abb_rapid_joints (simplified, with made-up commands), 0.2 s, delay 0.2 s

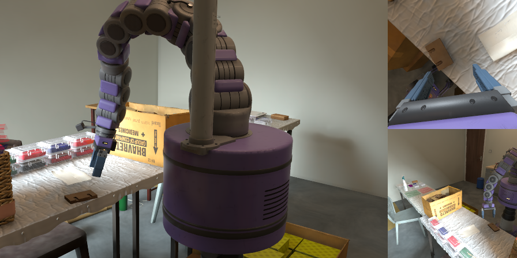R joints 18 17 -27 26 -81 -13 -124, 525 69 90, 12 25 -96, 88 -48 -1, 94. Torso joints 182. Base. Camera -625 825 555, 66 -72 -23, -73 -68 3
MoveAbsJ [18.4,17.4,-27.2,26.1,-80.9,-12.8,-124.0], v10, fine, tool0;
g_MoveTo 94.0;
Set_torso [182.3];
Set_base [0.0,0.0,0.0];

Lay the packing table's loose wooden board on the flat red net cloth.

MoveAbsJ [19.8,16.9,-26.6,26.0,-82.9,-16.0,-139.3], v60, fine, tool0;
Set_torso [177.8];
Set_base [0.0,-0.1,0.0];
